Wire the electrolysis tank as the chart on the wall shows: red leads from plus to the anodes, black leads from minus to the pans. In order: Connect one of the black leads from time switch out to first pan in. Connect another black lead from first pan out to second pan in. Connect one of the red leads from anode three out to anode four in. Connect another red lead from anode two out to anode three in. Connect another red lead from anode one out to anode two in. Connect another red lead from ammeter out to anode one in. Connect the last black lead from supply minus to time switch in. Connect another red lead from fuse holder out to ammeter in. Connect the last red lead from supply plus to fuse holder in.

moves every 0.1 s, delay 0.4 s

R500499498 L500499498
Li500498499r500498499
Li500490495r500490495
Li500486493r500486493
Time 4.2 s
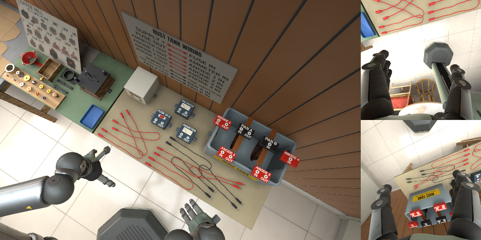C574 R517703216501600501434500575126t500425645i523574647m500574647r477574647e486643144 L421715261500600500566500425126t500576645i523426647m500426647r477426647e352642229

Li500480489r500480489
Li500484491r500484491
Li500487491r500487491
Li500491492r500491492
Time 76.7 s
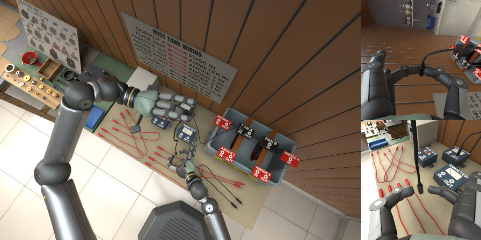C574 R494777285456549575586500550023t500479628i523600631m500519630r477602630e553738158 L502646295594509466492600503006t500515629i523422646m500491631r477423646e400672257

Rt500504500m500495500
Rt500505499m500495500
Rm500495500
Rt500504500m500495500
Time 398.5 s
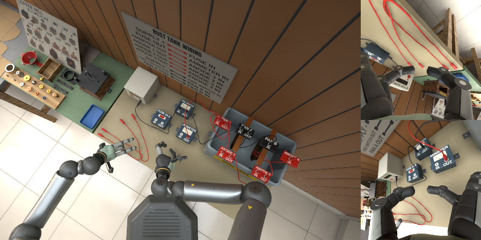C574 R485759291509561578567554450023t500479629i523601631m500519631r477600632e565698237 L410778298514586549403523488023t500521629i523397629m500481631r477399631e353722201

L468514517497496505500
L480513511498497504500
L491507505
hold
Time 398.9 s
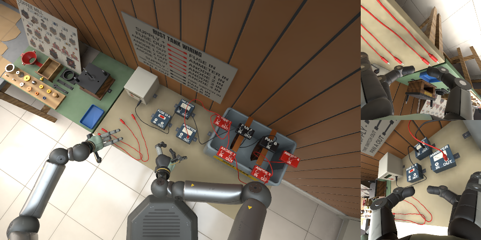C574 R485759291509561578567554450023t500479629i523601631m500519631r477600632e565698237 L389784309503590544403514478023t500521629i523397629m500481631r477399631e353719208

hold
hold
hold
hold
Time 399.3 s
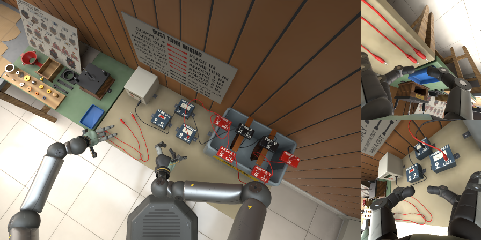C574 R485759291509561578567554450023t500479629i523601631m500519631r477600632e565698237 L384788312499591542404510475023t500521629i523397629m500481631r477399631e354718211

R501500499
R502500499 L501498500
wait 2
L501499499
hold
L503508501
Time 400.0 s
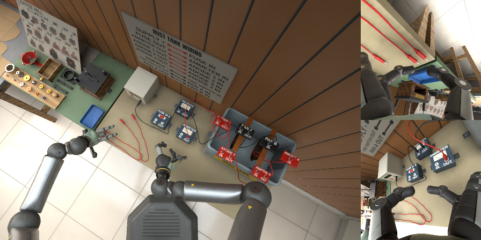C574 R485759291509561578567554450023t500479629i523601631m500519631r477600632e565698237 L384788312499591542404510475023t500521629i523397629m500481631r477399631e354718211

L507525505500499500500
L508532506
L504526503500499501500
L501517500
L500510498
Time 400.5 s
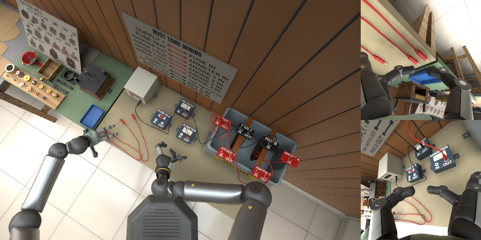C574 R485759291509561578567554450023t500479629i523601631m500519631r477600632e565698237 L385793313499591542404510474023t500521629i523397629m500481631r477399631e356719212

L501507498t500500501m500502500r500498498
Lt500497502m500505500
hold
Lm500505500
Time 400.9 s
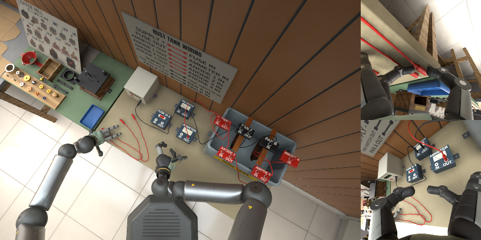C574 R485759291509561578567554450023t500479629i523601631m500519631r477600632e565698237 L386800315497591542404509473021t500520627i523397629m500481631r477399631e359720213

Lm500505500
Lt500498502m500505500
Lm500505500
Lt500498502m500499500
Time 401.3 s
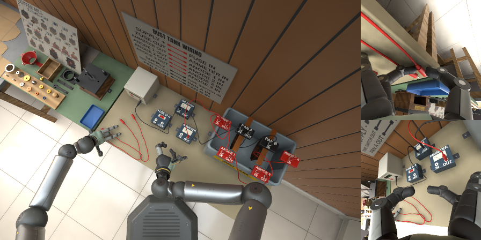C574 R485759291509561578567554450023t500479629i523601631m500519631r477600632e565698237 L385801315497591542404509473015t500517627i523397629m500485631r477400631e359720213

Lt500499500i500502502m500506496r500499499
Lt500495498i500506505m500512492r500502501
Lt500491496m500518488r500505504
R501499499 Li500506505m500515491r500506505
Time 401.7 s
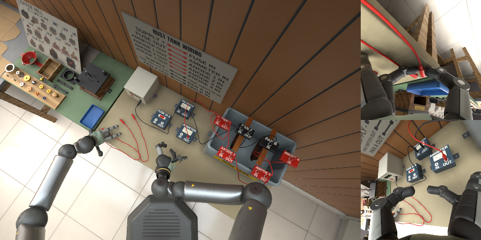C574 R485759291509561578567554450023t500479629i523601631m500519631r477600632e565698237 L385801315497591542404509473010t500516627i523397629m500489630r477400631e359720213

Lt500490496i500506505m500516491r500505504
Li500506505r500504502
Lt500489496i500506505m500516491r500503502
Rt500499500m500501500 L501505497i500506505m500517491
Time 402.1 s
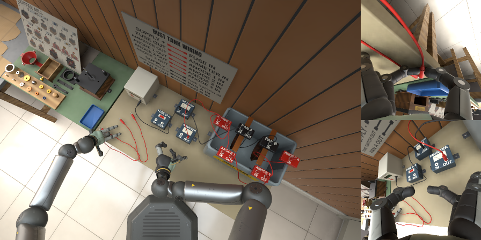C574 R485759291509561578567554450023t500479629i523601631m500519631r477600632e565698237 L386801315497591542404510473007t500515626i523399631m500491628r477406637e359720213

Rt500496500m500504500 L501501497r500505503
L501495497
L501487498t500489494i500508506m500517489r500503502
Rm500501500 L500478499i500508506m500517488r500503501
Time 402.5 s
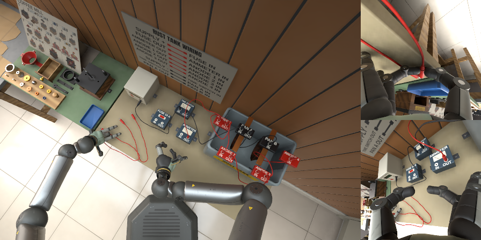C574 R485759291509561578567554450023t500479629i523601631m500519631r477600632e565698237 L386801315498591542404510474006t500515626i523400632m500492629r477410639e359720213

L503464499502498500500t500491495i500507505m500513491r500503501
L507452499503496499500t500495497i500505504m500508495
L512448500506493497500t500494497i500502501r500504502
L515449501509489496500t500493496m500511493r500505502
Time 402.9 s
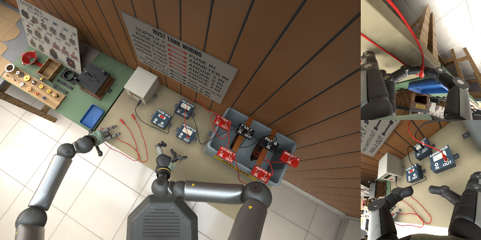C574 R485759291509561578567554450030t500476629i523601631m500523631r477600632e565698237 L386796315498591542404510474005t500515628i523408638m500492631r477414642e358720213

L517450501511487495500t500491495m500513491
L520448501512486494500t500490494m500515490
L520451500511487494500t500489493m500516489
L520450501512488493500m500517488
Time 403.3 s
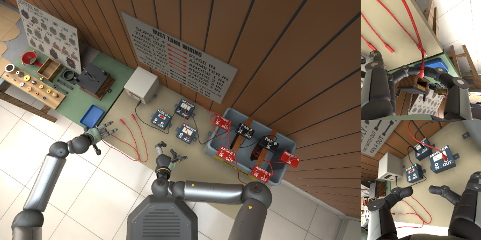C574 R485759291509561578567554450030t500475629i523601631m500523631r477600632e565698237 L390775315496587549408516465006t500515628i523414642m500492631r477419644e356720211

L520451502512488493500t500487492m500519487
L521451501512488492500
L521450501512489492500e521507509
R500500499500499500500 L520451501512490492500e521504510
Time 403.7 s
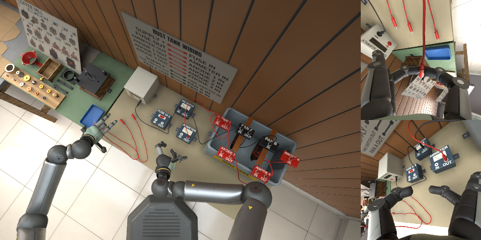C574 R485759291509561578567554450030t500475629i523601631m500523631r477600632e565698237 L398753316493578563418532452006t500515628i523416643m500491631r477422645e360723210

R493500496500498499500 L520450501512490491500t500488493m500518489e520503511
R485501493501497497500 L520450501512490491500t500490494m500515491r500501500e516500513
R476501490502493493500 L519450501512491491500e508494515
R470502488502489488500 L519449500513491490500t500494496m500509495e503489518
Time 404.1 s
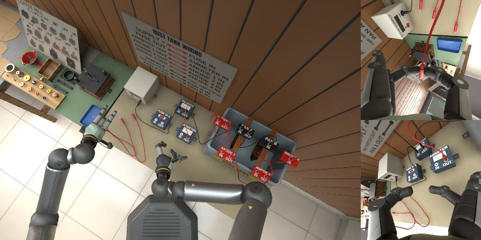C574 R485759291509561578568554450030t500475629i523601631m500523631r477600632e565698237 L407732317491566574432550447006t500514628i523416643m500491631r477422645e370727213

R468503487503488486500 L517449500513492489500e499486521
R468503486503487485500 L517448500513492489500r500499500e497482524
R468502487503488485500 L516448500513493489500e496479525
R468503487503488485500 L515449500513493489500e496477526
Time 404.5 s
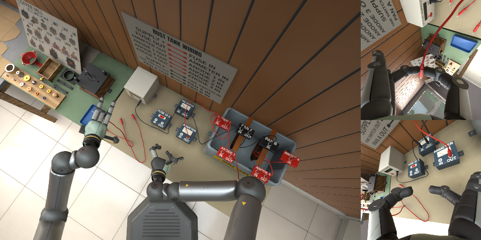C574 R476760287507559581577548458030t500475629i523601631m500523631r477600632e556696244 L415711318488554584448568449006t500514628i523416643m500491631r477424645e376726218

R469504488504488486500 L513450500513494489500e497475526
R468504489504488485500 L512448500513495489500
R467505491504489484500 L511446500514495488500
R468506492504490485500 L510447500514495488500
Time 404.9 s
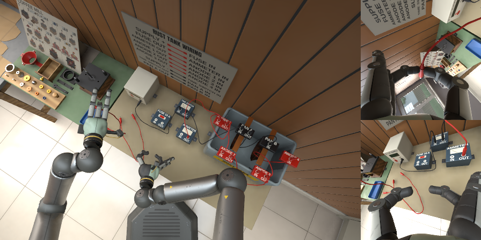C574 R462761282504553584592530476030t500475629i523601631m500523631r477600632e540695250 L422689319486539591467585458006t500514628i523416643m500491631r477422645e376719228

R475506498503491488500 L507447499514496488500
R484506503502493491500 L506448499513497488500
R493504504501496495500 L505456499511498490500
L503468499508499493500
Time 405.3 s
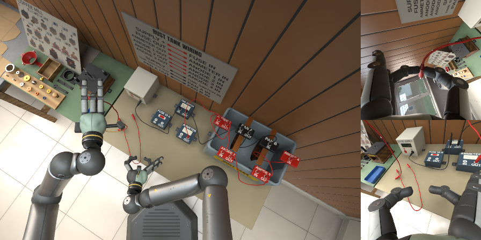C574 R447763279502547588599509493030t500475629i523601631m500523631r477600632e524698250 L426666319484523596485596475006t500514628i523416643m500491631r477422645e375706239

L502483498504500496500
R501499499500500500500 L501492498
hold
hold
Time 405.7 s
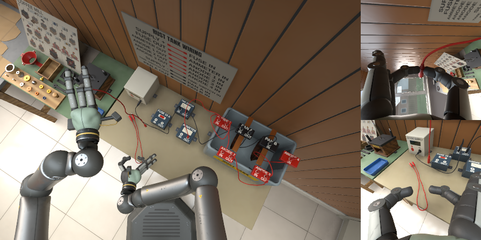C574 R443765280500545589600500500030t500475629i523601631m500523631r477600632e520698250 L428648320482510598500600490006t500514628i523416643m500491631r477422645e373695245

hold
hold
hold
L502498497
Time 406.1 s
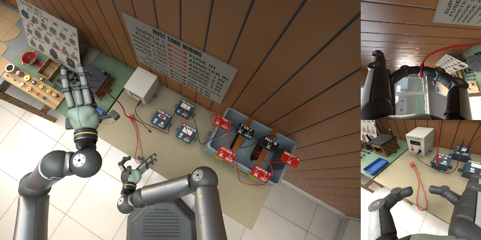C574 R443765280500546589600500500030t500475629i523601631m500523631r477600632e520698250 L428646320483509598502600491006t500514628i523416643m500491631r477422645e373694246

hold
L501499498
hold
hold
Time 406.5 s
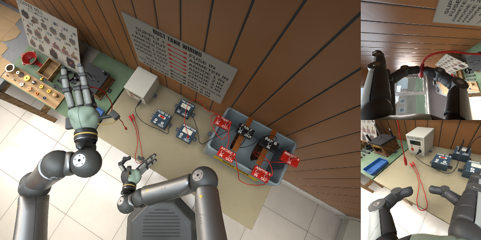C574 R443765280500546589600500500030t500475629i523601631m500523631r477600632e520698250 L428646319483509598502600491006t500514628i523416643m500491631r477422645e373694246

hold
hold
hold
hold
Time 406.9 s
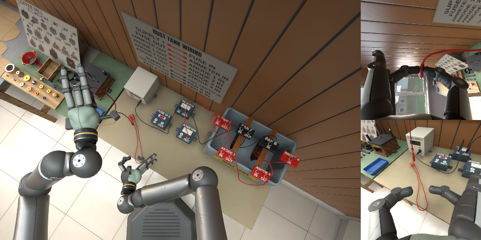C574 R443765280500546589600500500030t500475629i523601631m500523631r477600632e520698250 L428646319483509598502600491006t500514628i523416643m500491631r477422645e373694246

hold
hold
hold
hold
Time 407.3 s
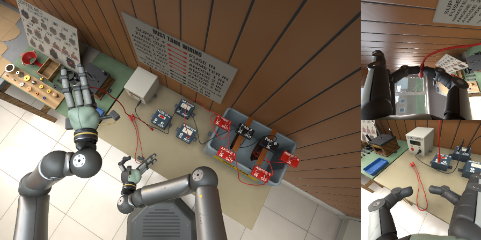C574 R443765280500546589600500500030t500475629i523601631m500523631r477600632e520698250 L428646319483509598502600491006t500514628i523416643m500491631r477422645e373694246

Lt500493496m500509496
hold
hold
hold
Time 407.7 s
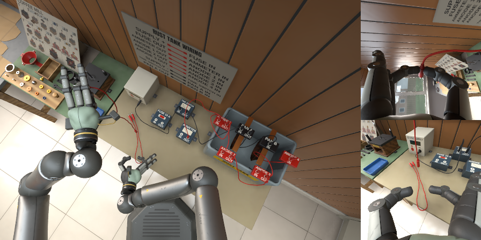C574 R443765280500546589600500500030t500475629i523601631m500523631r477600632e520698250 L428646319483509598502600491006t500514628i523416643m500491631r477422645e373694246

hold
hold
hold
hold
